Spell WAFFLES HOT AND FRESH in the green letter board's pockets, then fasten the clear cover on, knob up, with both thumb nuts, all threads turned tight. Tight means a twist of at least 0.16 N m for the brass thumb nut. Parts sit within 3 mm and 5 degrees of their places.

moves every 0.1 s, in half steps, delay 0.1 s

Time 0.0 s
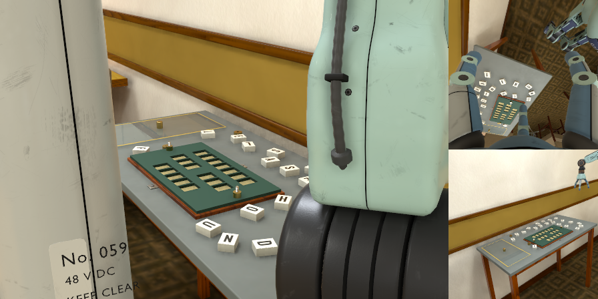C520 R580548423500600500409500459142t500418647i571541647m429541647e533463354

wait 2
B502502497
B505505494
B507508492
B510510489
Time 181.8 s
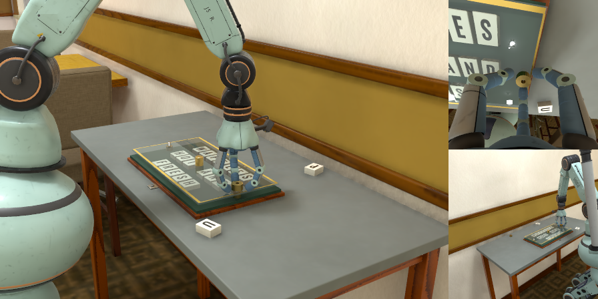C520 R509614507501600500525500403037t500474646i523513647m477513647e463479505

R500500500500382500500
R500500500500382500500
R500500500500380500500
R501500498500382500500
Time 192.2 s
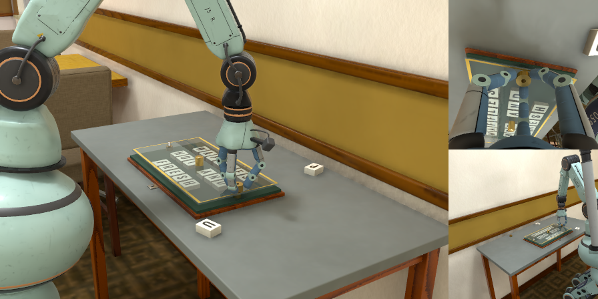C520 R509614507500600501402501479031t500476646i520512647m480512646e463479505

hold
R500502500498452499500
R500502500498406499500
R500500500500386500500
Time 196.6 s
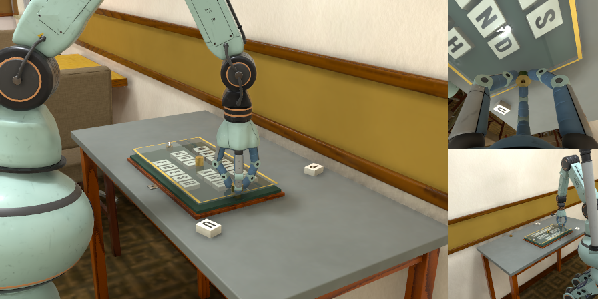C520 R509615507500600500576500435021t500481646i516508647m484509646e463479506

R497498501501614498500
R499498502500616500500
R500498500500616500500
R500498500500616500500
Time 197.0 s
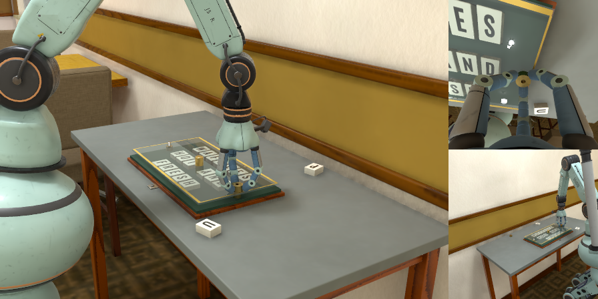C520 R509615507501600500500500400021t500482646i516508647m484509646e463479506

R499498502500614500500
R499498502500614500500
R500498500500616500500t500506498i490496496m508494496
R500498500500614500500t500502499i497498499m503498499
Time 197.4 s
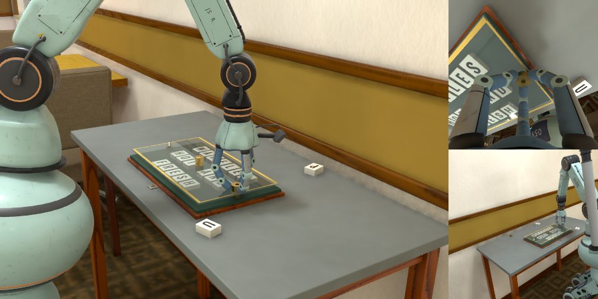C520 R509615507501600500425500434021t500481646i516508647m484509646e463479506

R500498500500606500500t500499500i501501500m499501500
R500498500500566500500t500497500i502502500m497502500
R500500500500526500500t500495500i504503500m496502500
Rt500493500i506505499m494503500
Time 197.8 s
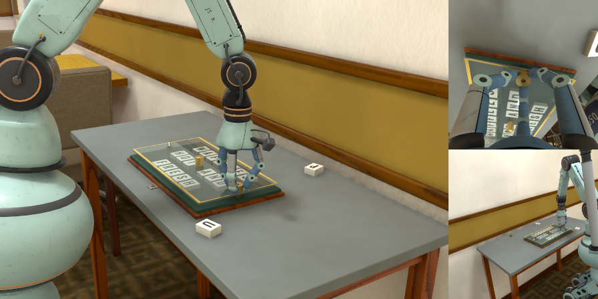C520 R509615507500600500402500479028t500478646i519510647m482511647e463479506

Rt500496500i504503499m496502500
hold
R500500500500492500500m499500500
R500500500500454500500
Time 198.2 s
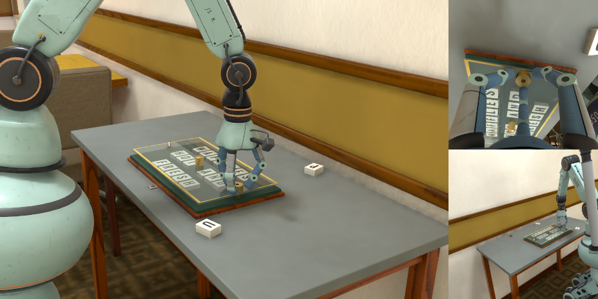C520 R509615507500600500403500477036t500474646i523513646m478513647e463479506

R499498502500412500500
R499498502500392500500
R500500500500390500500
R501502498500392500500
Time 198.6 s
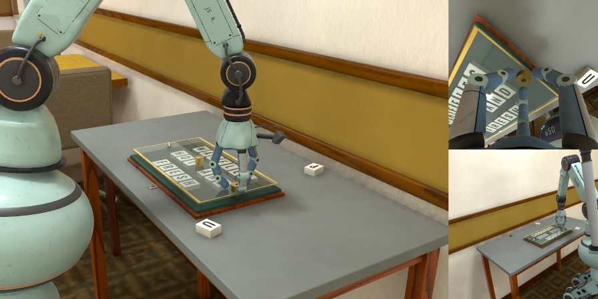C520 R509615507501600500442500418037t500474646i523513646m477513647e463479506

R500500500500390500500
R500500500500390500500
R500500500500392500500
R500500500500390500500
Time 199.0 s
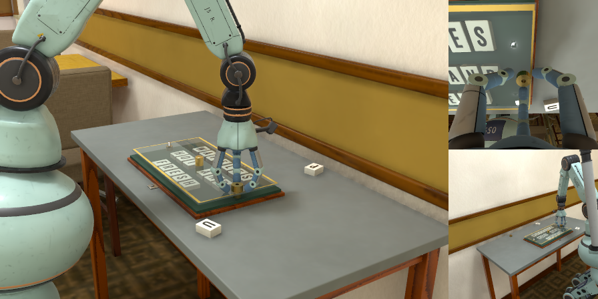C520 R509615507501600500520500402037t500474646i523513646m477513647e463479506

R500500500500388500500
R500500500500388500500
R500500500500390500500
R500500500500390500500
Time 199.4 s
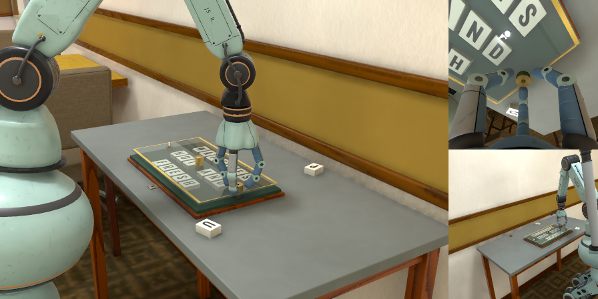C520 R509615507501600500586499448037t500474646i523513646m477513647e463479506

R500500500500390500500
R500500500500390500500
R501500498500390500500t500505500i496498500m505497500
R501500498500390500500
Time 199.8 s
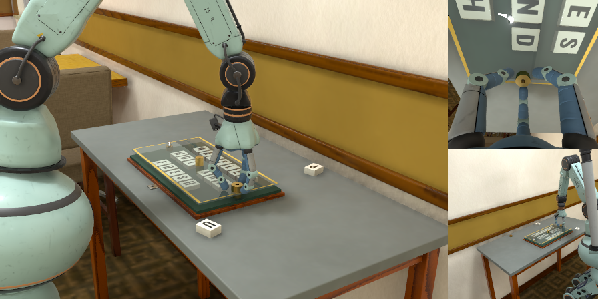C520 R509615507501600501596499528035t500475646i522512646m478513647e463479505

R500500500500404500500t500505500i496498500
R500500500500474500500t500505500i496498500m505497500
R500500500499550502500t500505500i496498500m505497500
R500500500499586502500t500499500i496498500m502498500
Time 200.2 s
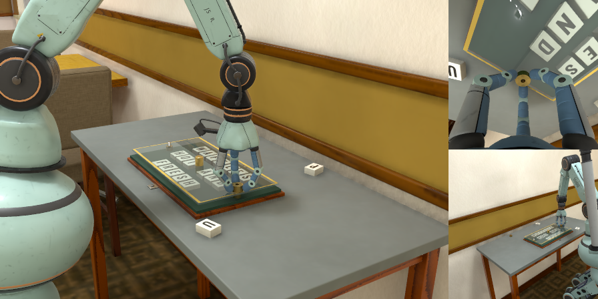C520 R509615507500600501588499547023t500481647i518510646m484510647e463479505

R499502502500592500500t500501500i499500500m502498499
R499502502500592500500t500505498i496498498m506495497
R498502499500592500500t500509497i492496496m510493495
R500500500500592500500t500511495i489494494m513490492
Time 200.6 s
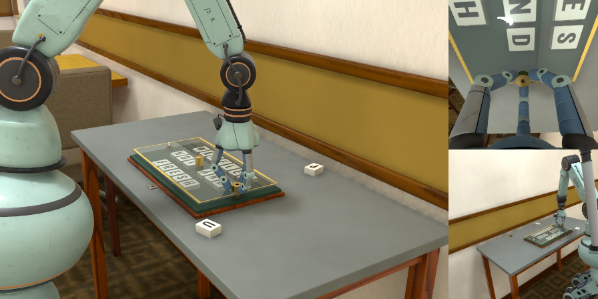C520 R509615507501600501598499481021t500481647i516509646m485511647e463479505

R499500502500586500500m512490493
R499500502500556500500i489495495
Rt500509496
hold
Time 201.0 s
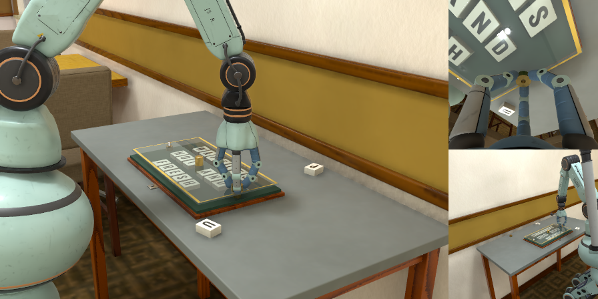C520 R509615507501600500582500443020t500482646i516509646m485511647e463479506

hold
R500500500500526500500t500513494i484492492m516486490
R500502500500550500500t500514493i482491490m518485488
R499502502500554500500t500513494i485493492m515486490
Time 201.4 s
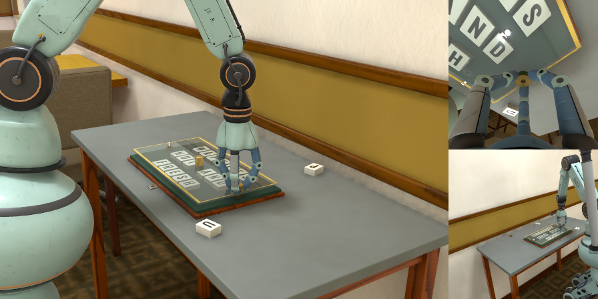C520 R509615507501600500570500429020t500482646i516509646m485510647e463479506

R499502502500546500500t500511495i487494494m513488492
R499502502500526500500t500512494i485493492m515486490
R499502502500508500500t500514493i483492491m517485489
Rt500515493i482491490
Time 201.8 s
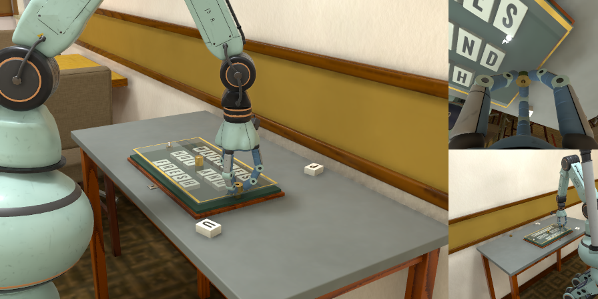C520 R509615507501600500553499415020t500482646i516509646m485510647e463479506

Rm517485488
R500502500500506500500
R500502500500542500500
R499500502502580501500
